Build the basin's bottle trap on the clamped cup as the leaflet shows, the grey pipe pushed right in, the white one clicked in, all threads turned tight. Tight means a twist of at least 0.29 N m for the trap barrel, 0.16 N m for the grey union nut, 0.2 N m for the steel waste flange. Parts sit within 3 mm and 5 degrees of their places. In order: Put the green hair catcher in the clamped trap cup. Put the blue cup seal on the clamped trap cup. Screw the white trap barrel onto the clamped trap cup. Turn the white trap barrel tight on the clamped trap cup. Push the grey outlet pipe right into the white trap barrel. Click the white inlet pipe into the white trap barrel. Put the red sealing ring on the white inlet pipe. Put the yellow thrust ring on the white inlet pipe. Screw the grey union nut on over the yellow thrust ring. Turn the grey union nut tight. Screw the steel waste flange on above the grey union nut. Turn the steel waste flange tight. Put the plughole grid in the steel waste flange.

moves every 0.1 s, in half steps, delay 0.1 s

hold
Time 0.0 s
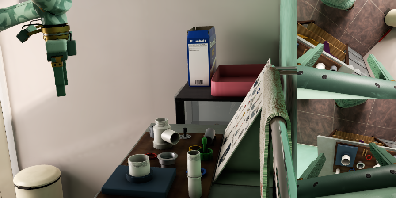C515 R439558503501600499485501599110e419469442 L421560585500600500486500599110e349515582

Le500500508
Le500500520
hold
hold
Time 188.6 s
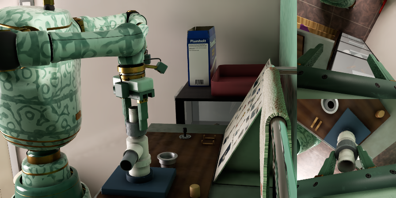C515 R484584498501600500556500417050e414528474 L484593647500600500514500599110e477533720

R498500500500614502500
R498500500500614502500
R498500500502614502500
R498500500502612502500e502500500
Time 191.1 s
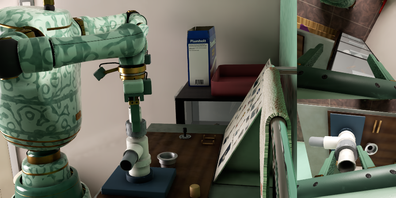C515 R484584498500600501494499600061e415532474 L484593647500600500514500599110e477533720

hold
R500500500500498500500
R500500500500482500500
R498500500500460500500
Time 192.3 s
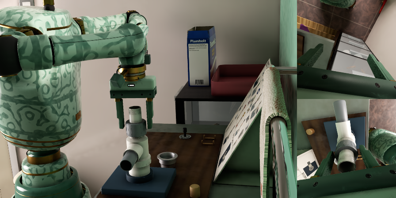C515 R483584498499600500400499505062e415530474 L484593647500600500514500599110e477533720

R500498500502384498500
R498498498502384500500
R498500500500382500500
R500500502500382500500e502490500
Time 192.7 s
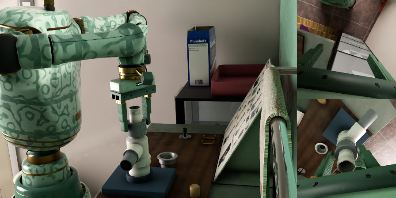C515 R483584498500600500440500420062e415529474 L484593647500600500514500599110e477533720

R500498500500384498500
R498498500500384498500
R498500500500386500500
R500498500500390500500
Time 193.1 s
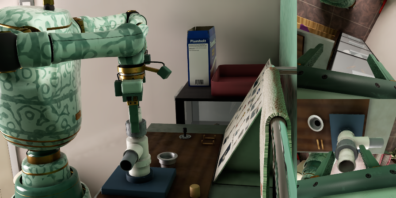C515 R483584498500600500509500400062e415528474 L484593647500600500514500599110e477533720

R500498500500414500500
R498498500500442500500
R498498500500472500500
R500500500500492500485
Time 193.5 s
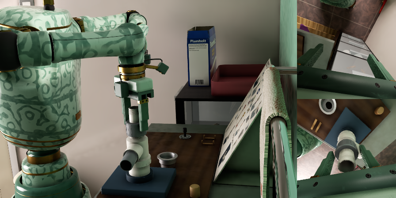C515 R483584498500600500562500421062e415528474 L484593647500600500514500599110e477533720

R500500500
hold
hold
hold
hold
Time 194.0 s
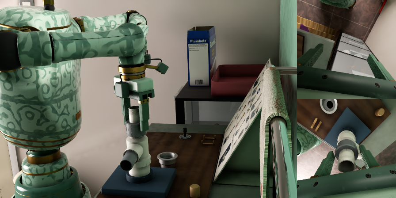C515 R483584498500600500562500421062e415528474 L484593647500600500514500599110e477533720

hold
hold
R498500500500502500500
R498500500500518500495
R498500500500540500500e498496500
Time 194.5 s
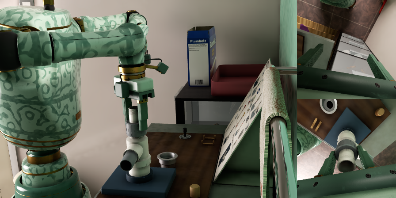C515 R484584498500600500561500421051e415528474 L484593647500600500514500599110e477533720

R498500500500570500500
R498500500500596500500
R498500500500612500500
R498500500500614500500
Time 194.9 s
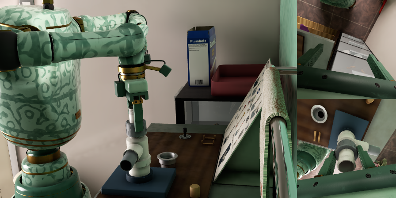C515 R484584498500600500517500401051e415528474 L484593647500600500514500599110e477533720

R498500500500614500500
R498500500500616500500e502502500
R498500500500616502500
R498500500500618502500
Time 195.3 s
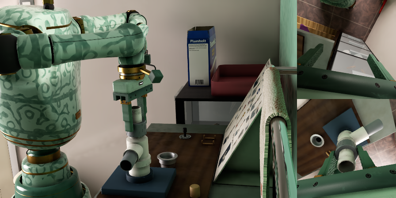C515 R484584498500600500438500421051e415529474 L484593647500600500514500599110e477533720

R498500500500616500500
R498500500498616502500
R498500500500616502500e504500500
R498500500500614502500
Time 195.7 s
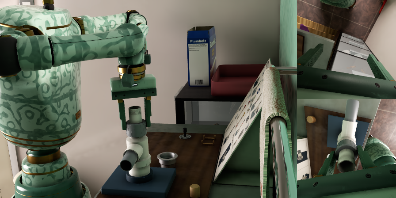C515 R484584498500600500400500497051e415531474 L484593647500600500514500599110e477533720

R498500500500616502500
R498500500500616502500
R498500500500606502500
R498500500500596502500
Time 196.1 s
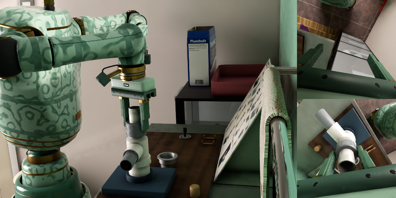C515 R484584498500600500438500579051e415532474 L484593647500600500514500599110e477533720

R498500500500578502500
R498500500500564500500e502496500
R500498500500544500500
R500498500500530500500
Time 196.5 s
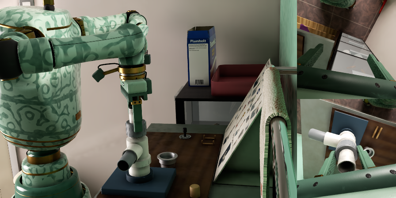C515 R483585498500600500485500599051e415532474 L484593647500600500514500599110e477533720

R498498500500518500500
hold
R498498500
hold
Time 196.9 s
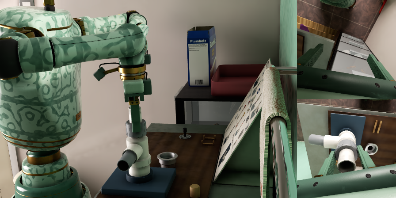C515 R484585498500600500494500600051e415532474 L484593647500600500514500599110e477533720

R498498500500502500511
hold
hold
hold
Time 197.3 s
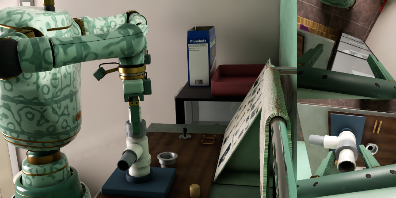C515 R483584498500600500494500600062e415532474 L484593647500600500514500599110e477533720

R500498500
R500488500
R500474500
R500448500
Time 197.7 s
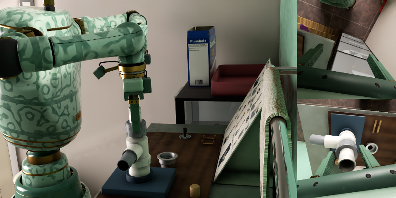C515 R483583498500600500495500600062e415532474 L484593647500600500514500599110e477533720

R500426502500496500500
R505424510500478500500
R511438515500458500500
R518466524500430500500
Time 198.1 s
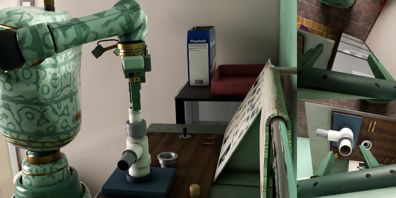C515 R484569499500600500484500599062e416528474 L484593647500600500514500599110e477533720

R523492532500408500500
R528512538500398500500
R528522538500396500500e532486515
R525526536502394500500
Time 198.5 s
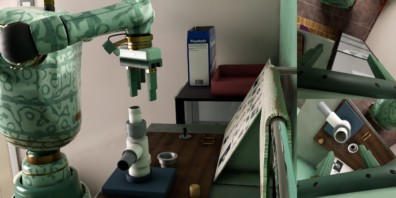C515 R490568506500600500426500567062e423524477 L484593647500600500514500599110e477533720

R525528534502392500516
R523534532500392498500
R523536530500394498500
R521538528502394498500
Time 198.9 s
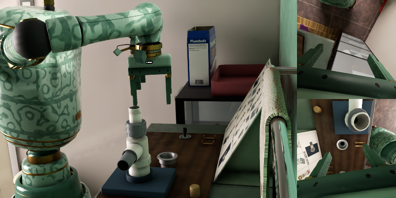C515 R495574513500600500400500494078e430523479 L484593647500600500514500599110e477533720

R519540526502394500500
R516542525500394500500
R516544523500392498500
R514544521502394498500e519502510
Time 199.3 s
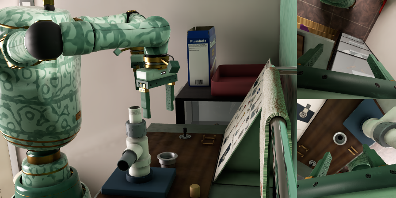C515 R499583518499600500434499425078e436524482 L484593647500600500514500599110e477533720

R512546519502392498500
R509548515502392498500
R509550513500392498500
R507550511500394498500
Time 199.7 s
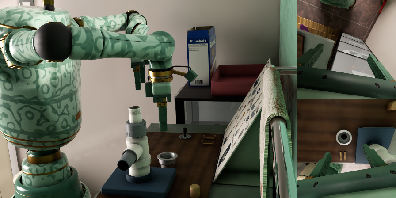C515 R502594522500600500507500400078e440526485 L484593647500600500514500599110e477533720

R505550510500396500500
R503550506502410500500
R502548504502428498500
R500538502500458498500
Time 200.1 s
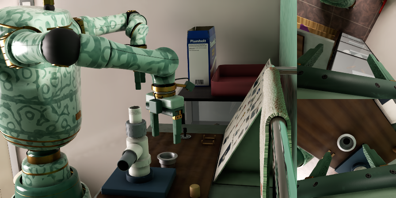C515 R503605524499600500570501429078e444529487 L484593647500600500514500599110e477533720

R500526502500480500500
R500512502
hold
R498500500
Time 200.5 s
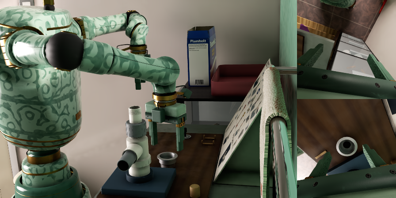C515 R504610524499600500580501440078e446532487 L484593647500600500514500599110e477533720

hold
hold
hold
R500508498
R500520498500500498500
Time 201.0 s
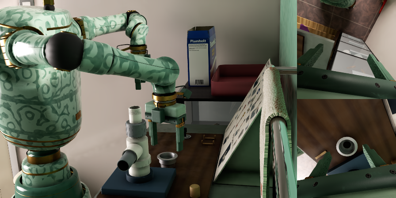C515 R504610524500600500580501440078e445532487 L484593647500600500514500599110e477533720

R498534498
R498540500
R498532500498500500500
R500520500
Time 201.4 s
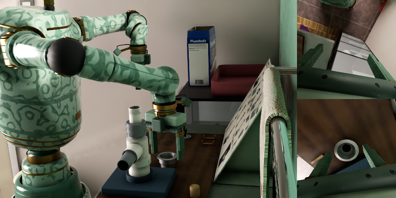C515 R504617524500600500580500440078e446535487 L484593647500600500514500599110e477533720

hold
hold
hold
R498498500500500500473
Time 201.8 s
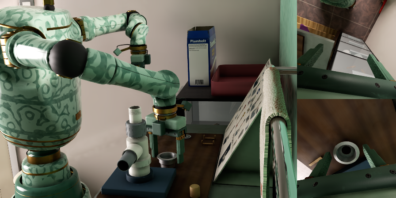C515 R504619524500600499580500440078e447536488 L484593647500600500514500599110e477533720

hold
hold
hold
R500494500500498500500
R500486500500496500490
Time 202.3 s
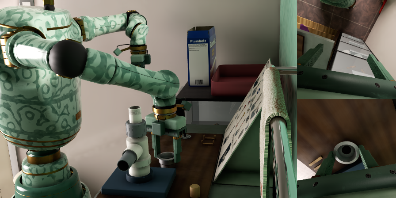C515 R504619524500600500580500440059e447536488 L484593647500600500514500599110e477533720

R498464500500486500500
R498434498500470500500
R496410498500454500500e485446493
R496398496500442500500e481442494
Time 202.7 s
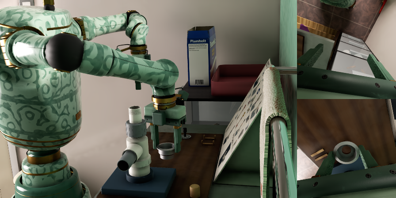C515 R503609523500600499588499453059e445532487 L484593647500600500514500599110e477533720

R493392493500436500500e477442494
R489392487500436500500
R484394483500436502500
R482396478500436502500
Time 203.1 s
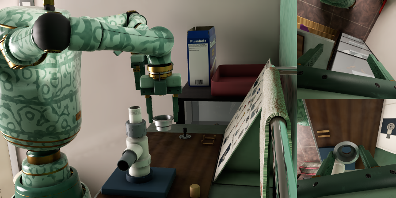C515 R501586521501600500600499498059e440520485 L484593647500600500514500599110e477533720

R477402470498436500500
R468406461498434500500
R459418450500436502500
R450436436500436502500
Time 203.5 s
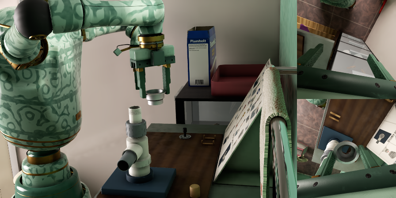C515 R496566514501600500590499544059e431512483 L484593647500600500514500599110e477533720

R450464434498442500500
R450492436498452500500e443528473
R461512449498470502500e460536478
R475518468498486502500e477528486
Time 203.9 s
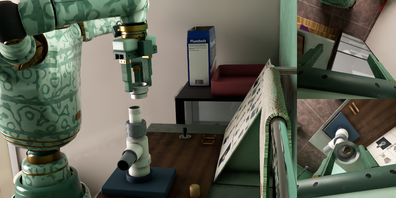C515 R485560501501600500567499575059e418513478 L484593647500600500514500599110e477533720

R489514485e489518493
R495504494
hold
hold
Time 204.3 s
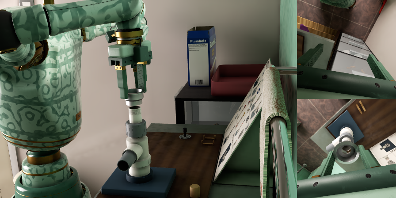C515 R483563498500600499564500577059e415517476 L484593647500600500514500599110e477533720

R498500500
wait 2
R500500498500506500500
R500504498502516500500
R500508498502534500500
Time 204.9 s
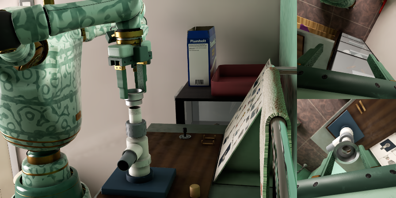C515 R483563498500600499565500576059e415517476 L484593647500600500514500599110e477533720

R500510500500558500500
R498512500500568500500
R498514500500562500500
R498512500500546500500
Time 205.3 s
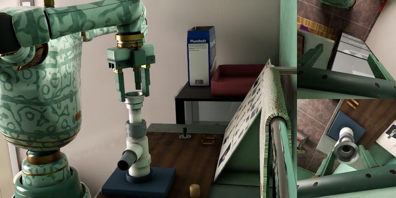C515 R483565498500600500588500547059e415519475 L484593647500600500514500599110e477533720

R500508500500524500500
R500504500500508500500
hold
hold
